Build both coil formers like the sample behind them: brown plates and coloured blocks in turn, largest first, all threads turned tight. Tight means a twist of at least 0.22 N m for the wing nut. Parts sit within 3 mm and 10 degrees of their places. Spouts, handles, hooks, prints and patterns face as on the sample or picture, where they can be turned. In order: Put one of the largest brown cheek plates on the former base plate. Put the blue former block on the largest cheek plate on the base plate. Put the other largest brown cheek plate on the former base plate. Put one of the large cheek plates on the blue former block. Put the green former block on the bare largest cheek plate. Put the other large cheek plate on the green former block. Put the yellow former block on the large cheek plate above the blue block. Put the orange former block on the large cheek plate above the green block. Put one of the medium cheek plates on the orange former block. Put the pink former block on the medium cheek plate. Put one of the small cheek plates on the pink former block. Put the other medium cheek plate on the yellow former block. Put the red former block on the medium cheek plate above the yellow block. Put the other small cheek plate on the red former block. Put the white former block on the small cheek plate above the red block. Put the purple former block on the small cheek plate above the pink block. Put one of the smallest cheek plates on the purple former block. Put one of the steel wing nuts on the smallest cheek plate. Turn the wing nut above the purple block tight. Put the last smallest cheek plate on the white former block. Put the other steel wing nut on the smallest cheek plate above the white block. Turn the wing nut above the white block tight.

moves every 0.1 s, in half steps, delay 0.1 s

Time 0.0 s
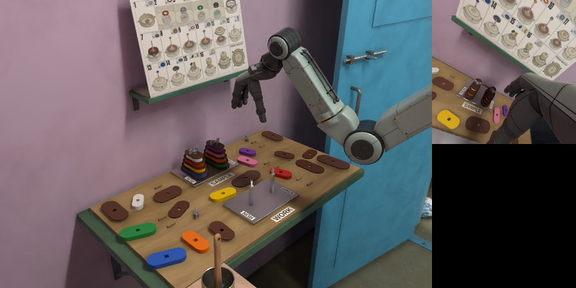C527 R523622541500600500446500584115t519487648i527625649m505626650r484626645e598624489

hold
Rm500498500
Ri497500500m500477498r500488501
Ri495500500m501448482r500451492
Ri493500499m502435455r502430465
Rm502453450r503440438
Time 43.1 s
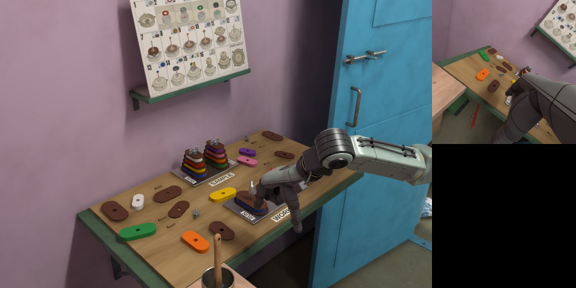C527 R534658457500600500430500571077t519489648i519619650m508552589r487549579e638622463

B556501523
B558501524
B559501524
B557501524
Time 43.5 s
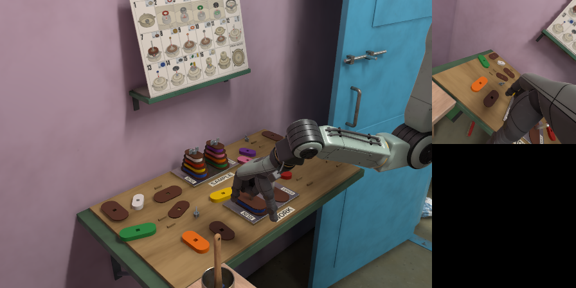C527 R519658467500600500425500566077t519489648i519619650m508552589r487549579e622622481

B554501523
B549501521
B543501518
B535501514
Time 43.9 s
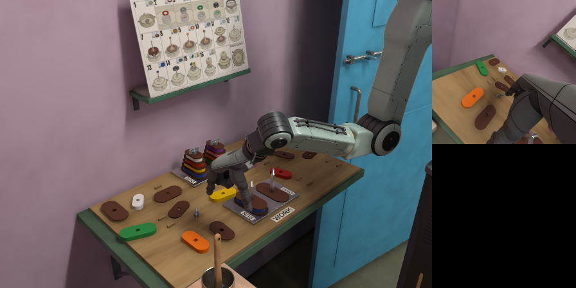C527 R503658477500600500420500561077t519489648i519619650m508552589r487549579e606622497

B526501510
B517501506
hold
B501500495
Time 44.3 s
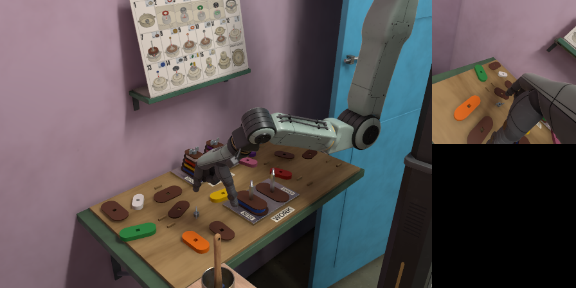C527 R495658481500600500418500558077t519489648i519619650m508552589r487549579e597622505

B500500485
B500500474
R499502504 B500500464
B500500456
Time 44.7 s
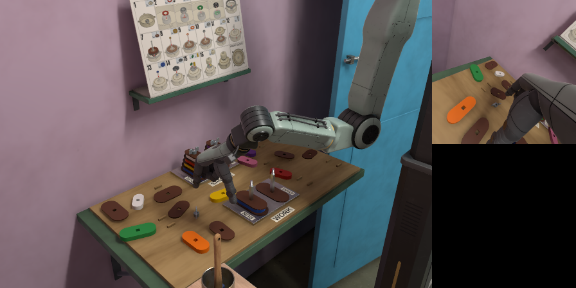C527 R495658484500600500420500560077t519489648i519619650m508552589r487549579e597622507

B500500449
R501498502 B500500443
B500500440
B500500439
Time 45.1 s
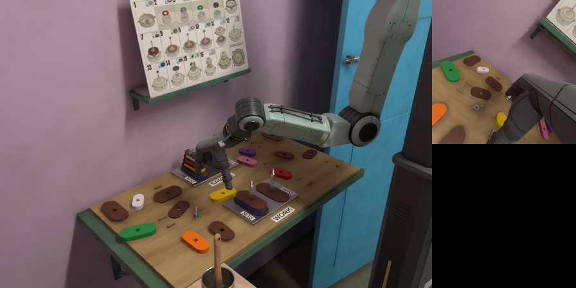C527 R494658507500600500431500572077t519489648i519619650m508552589r487549579e599622511

B500500440
B500500443
B500500449
B500500456
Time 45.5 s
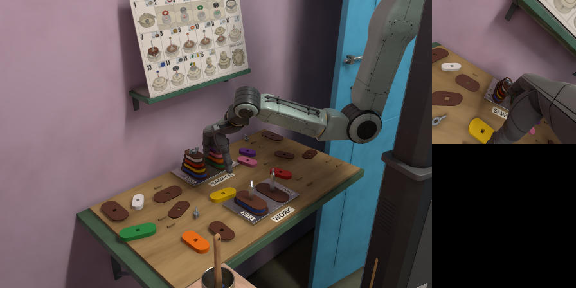C527 R498658531500600500446500584077t519489648i519619650m508552589r487549579e601622515

R500500497 B500500464
B500500473
B500500484
R499500499
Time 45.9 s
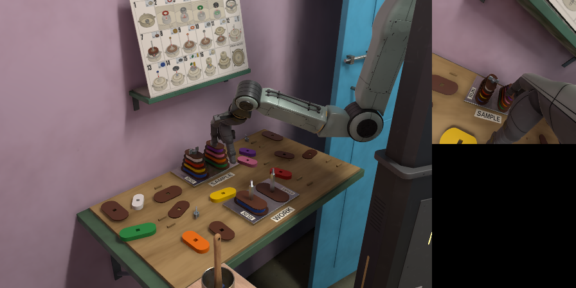C527 R503658544500600500456500590077t519489648i519619650m508552589r487549579e604622517

hold
hold
hold
hold
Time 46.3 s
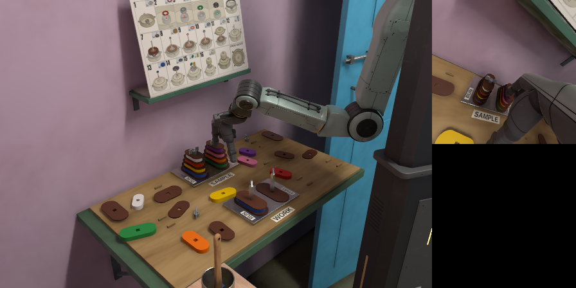C527 R503658545500600500457500590077t519489648i519619650m508552589r487549579e604622517

hold
R500506500e500506500
R500522500e500522500
R500536500e500536500
R500544500e500542500
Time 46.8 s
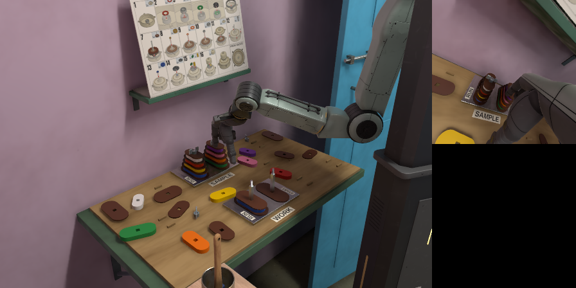C527 R503661545500600500457500590077t519489648i519619650m508552589r487549579e604624517

R500544500e500542500
R500538500e500542500
R500522500e500528500
hold
